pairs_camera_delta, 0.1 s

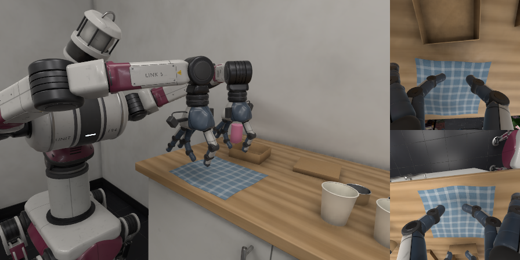R 11 77 659, 3 97 25, -71 -15 68, 33, tips 0 -29 144, 23 102 130, 0 21 145, -23 102 130. L 137 51 785, 3 97 25, 71 15 -68, 39, tips 0 31 144, 23 -101 130, 0 -26 146, -23 -101 130. Camera 315, 5 -97 -25

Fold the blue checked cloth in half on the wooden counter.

R: position x=+0 y=+0 z=+0 grip=+10 thumb thumb_x=+0 thumb_y=-2 thumb_z=+1 index index_x=+0 index_y=+1 index_z=-1 middle middle_x=+0 middle_y=+8 middle_z=+2 ring ring_x=+0 ring_y=+1 ring_z=-1 | L: position x=+0 y=+0 z=+0 grip=+4 thumb thumb_x=+0 thumb_y=+0 thumb_z=+0 index index_x=+0 index_y=-1 index_z=-2 middle middle_x=+0 middle_y=-4 middle_z=+0 ring ring_x=+0 ring_y=-1 ring_z=-2
